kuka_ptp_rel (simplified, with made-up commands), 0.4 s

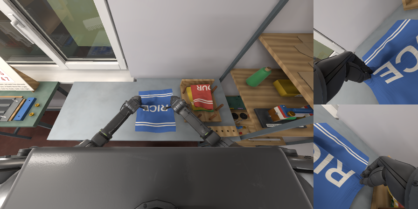R joints 10 19 -40 91 -8 -56 48, 490 -114 66, 6 0 -100, 100 -1 6, 0, tips 12 30 106, 19 41 105, 6 42 105, -8 35 47, -18 35 43. L joints 8 19 -36 91 -6 -54 43, 491 128 66, 7 0 -100, -100 1 -7, 0, tips 11 -32 105, 21 -38 104, 2 -41 105, -9 -36 47, -18 -35 43. Torso joints 849. Base. Head 0 62. Camera 117 0 760, 47 0 -88, 0 -100 0

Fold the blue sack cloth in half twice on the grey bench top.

R: PTP_REL {A1 -6.09, A2 2.42, A3 1.51, A4 13.92, A5 -13.36, A6 0.85, A7 4.65}
L: PTP_REL {A1 -6.52, A2 2.49, A3 1.65, A4 14.26, A5 -12.76, A6 1.73, A7 5.54}
